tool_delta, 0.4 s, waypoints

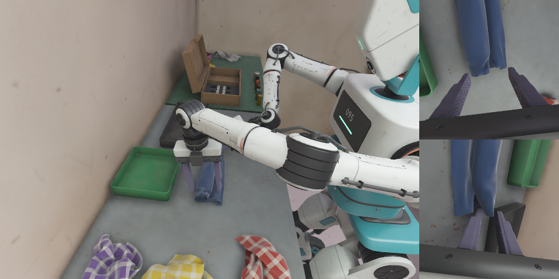R 33 588 767, -80 59 9, -59 -81 6, 26. L 10 552 515, 17 99 -2, 98 -17 -11, 75. Base. Camera 624, 2 58 81, 100 -4 0

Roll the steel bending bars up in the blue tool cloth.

R501504496512500500513 L500500500 B500500500
